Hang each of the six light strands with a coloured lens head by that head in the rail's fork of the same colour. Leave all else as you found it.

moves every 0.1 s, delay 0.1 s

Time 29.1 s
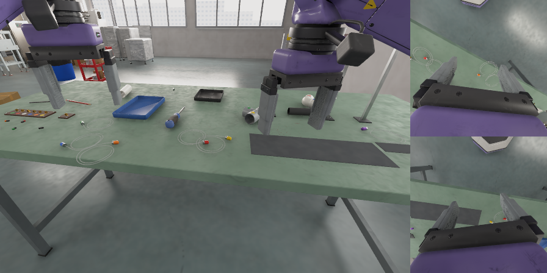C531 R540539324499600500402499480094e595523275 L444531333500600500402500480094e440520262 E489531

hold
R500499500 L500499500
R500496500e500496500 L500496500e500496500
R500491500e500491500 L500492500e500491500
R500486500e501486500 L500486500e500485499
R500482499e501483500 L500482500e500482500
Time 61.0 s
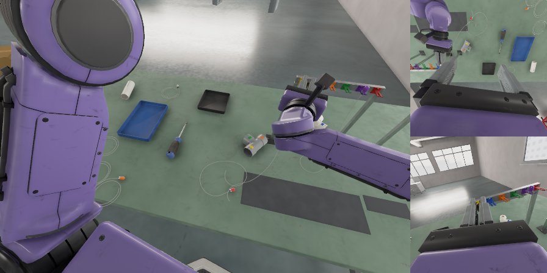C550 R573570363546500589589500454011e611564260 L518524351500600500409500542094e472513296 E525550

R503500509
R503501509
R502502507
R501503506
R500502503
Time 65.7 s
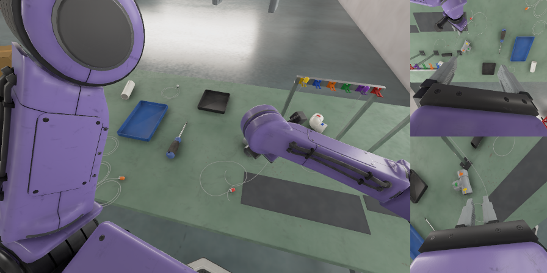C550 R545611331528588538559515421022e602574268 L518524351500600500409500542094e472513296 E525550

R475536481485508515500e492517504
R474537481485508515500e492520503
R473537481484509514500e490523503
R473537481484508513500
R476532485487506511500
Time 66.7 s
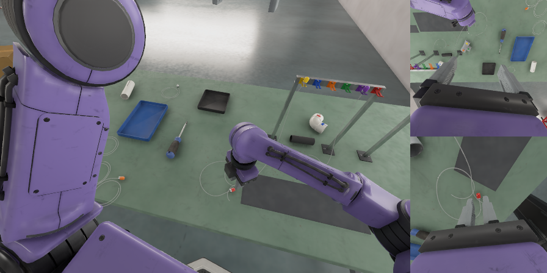C550 R527637318501600500540500408022e595589270 L518524351500600500409500542094e473513296 E525550

hold
R501508501501500498496
R502516502502500496500e496508500
R502522502502500495500e494512500
R501521501502500495500e495512499
R500520500
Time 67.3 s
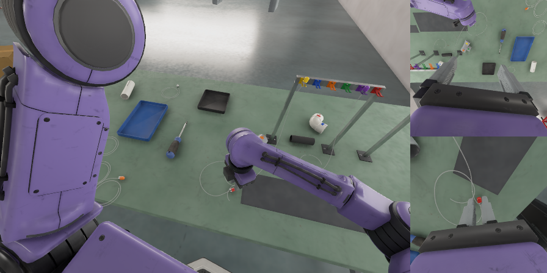C550 R527642318505600502539500408018e594591270 L518523351500600500409500542094e472513296 E525550

R500517500
R500513500
R500510500
R500507500
R500504500
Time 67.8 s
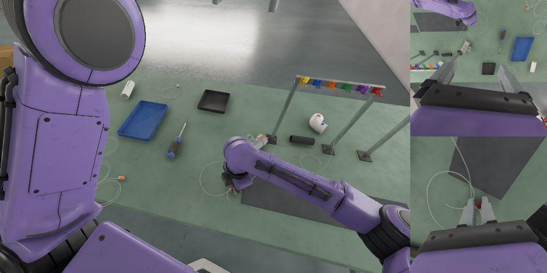C550 R527649318507600502539499408018e593595270 L518524351500600500409500542094e472513296 E525550

R500502500
hold
hold
R500500500500500500482
hold
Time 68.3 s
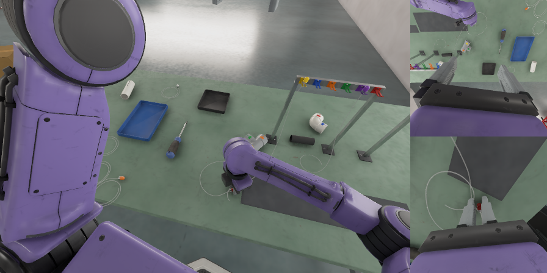C550 R527650318507600503540500408016e592595270 L518524351500600500409500542094e473513296 E525550

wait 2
R500498500
R500492500
R500484500e502493501
R501472500e503486503
R500462499e503479505
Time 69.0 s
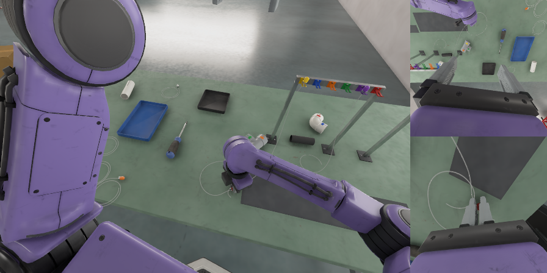C550 R527648318507600503540500408011e593594270 L518524350500600500409500542094e472513296 E525550

R500460500e503474506
R500465500e502476505
R500478500
hold
hold
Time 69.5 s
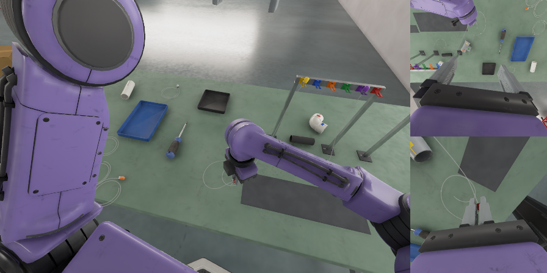C550 R527632318507600503540500408011e594584272 L518524351500600500409500542094e472513296 E525550

hold
hold
hold
hold
hold
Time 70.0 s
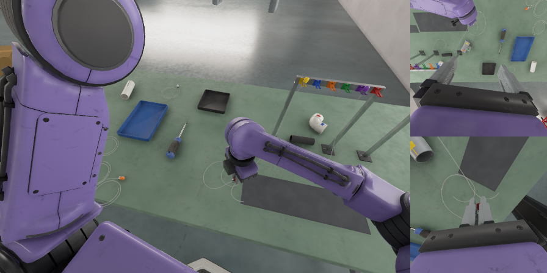C550 R527632318507600503540500408011e594584272 L518524351500600500409500542094e472513296 E525550

hold
hold
hold
hold
hold
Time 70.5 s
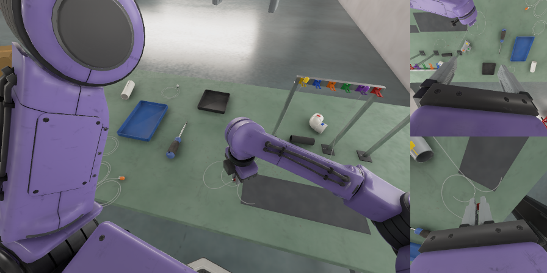C550 R527632318507600503540500408011e594584272 L518524351500600500409500542094e472513296 E525550

hold
R497487500502500501500
R494473501503499503500
R491455502505499505500e502480502
R489445502506498506500e503477501
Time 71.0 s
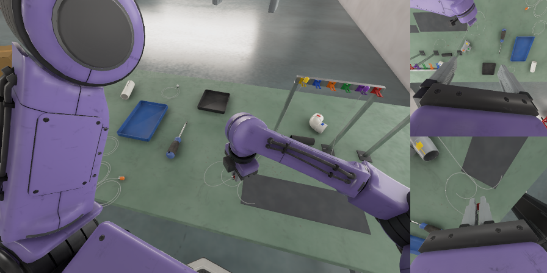C550 R526625319505600505540503408011e594581272 L518524351500600500409500542094e472513296 E525550

R489438502507498507500e502473500
R490437501508498507500e502470500
R491437501508498507500e502470498
R492437501508498506500e501471498
R494436500509498506500e500471497
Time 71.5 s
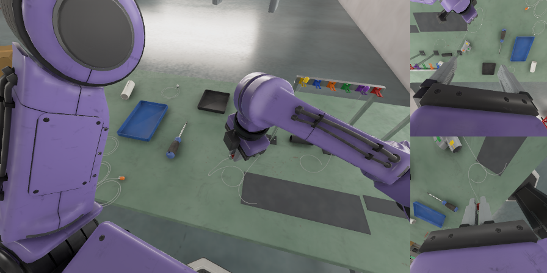C550 R521596319493598518542519411011e596569272 L518524351500600500409500542094e472513296 E525550

R496436500509498505500e501471495
R499436499510499505500e502471493
R501436499510499505500e501471492
R504436498512499504500e503473490
R508437497512499503500e503474489
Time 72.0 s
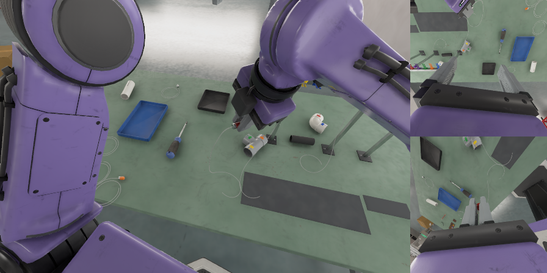C550 R520566319485593533541536416011e596555270 L518524351500600500409500542094e472513296 E525550

R512437495514499502500e505475487
R516438494514499501500e506476485
R523441493516500499500e510479483
R530445492517500497500e515479477
R538452490518500494500e522481470
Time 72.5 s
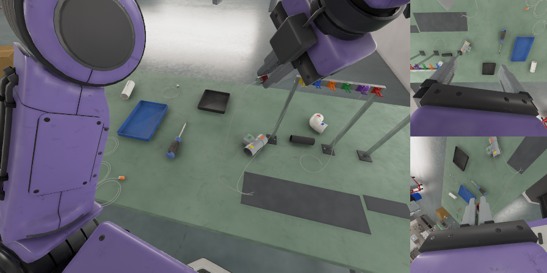C550 R528537317483583553542555428011e599543264 L518524350500600500409500542094e473513296 E525550

R545460488518500491500e528485463
R551472488518500489500e531496464
R553484490517500487500e533505463
R554496493516500485500e533512462
R554505496514500483500e532517461
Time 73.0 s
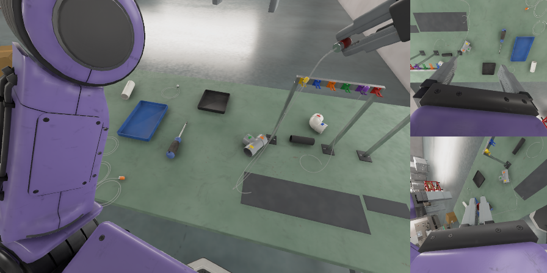C550 R550523312494566575552566446011e612539248 L518524351500600500409500542094e472513296 E525550

R554512500513500482500e531523461
R553518504512500482500e528528461
R552523508512499481500e525531459
R551526512511499481500e521531458
R550528517510499481500e517533462
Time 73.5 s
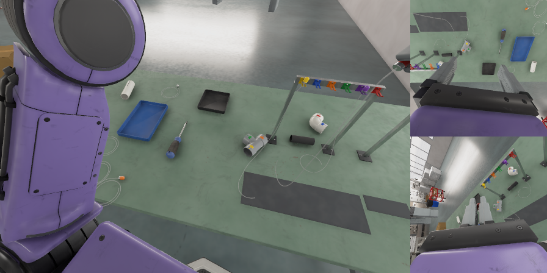C550 R575530313511547588571558460011e626550230 L518524351500600500409500542094e472513296 E525550

R548530521510498481500
R546532525510498480500
R545532528510498480500
R543533531509498481500
R541533533509497481500
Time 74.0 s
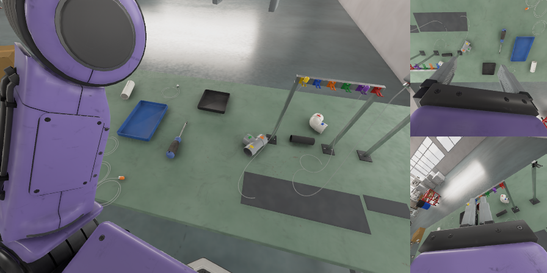C550 R597544324520528594587538470011e631565214 L518523350500600500409500542094e473513296 E525550

R539535535509497481500
R537535536508497481500e499521499
R534537537508497481500
R531537536508497482500
R524533530507497485500e498521510
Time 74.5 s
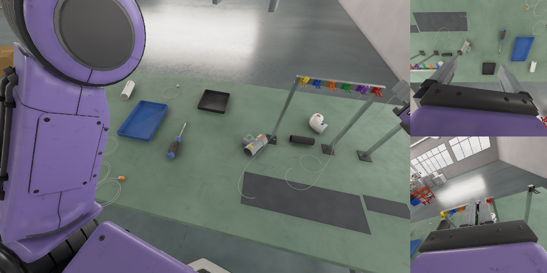C550 R615561341521509597597512478011e632575211 L518523351500600500409500542094e472513296 E525550

R517525522505498488500e498518509
R509514513e498513508
hold
R500500501501500500500
hold
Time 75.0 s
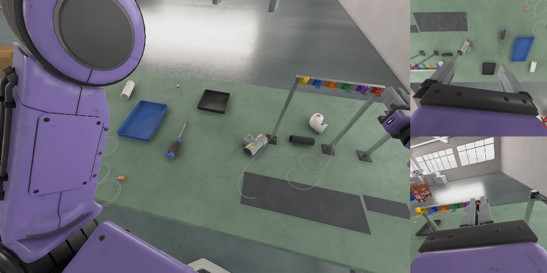C550 R621569349519500598598500481011e631582215 L518524351500600500409500542094e472513296 E525550

hold
hold
hold
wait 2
R500500502
R501500504500500499500
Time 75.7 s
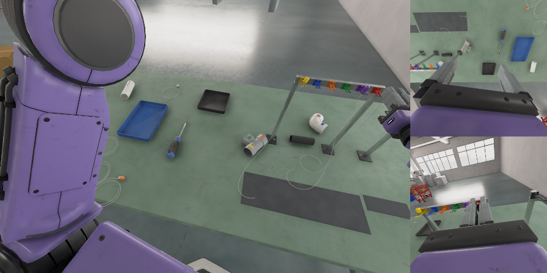C550 R621569349519500598598500481011e631582215 L518524351500600500409500542094e472513296 E525550

R501500507
R501500509
R502500510
R503500510
R502500509
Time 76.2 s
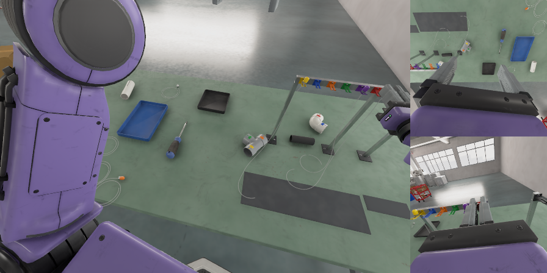C550 R622569352519500598598499481011e631582218 L518524351500600500409500542094e472513296 E525550

R502501509
R502502507
R501503506
hold
hold
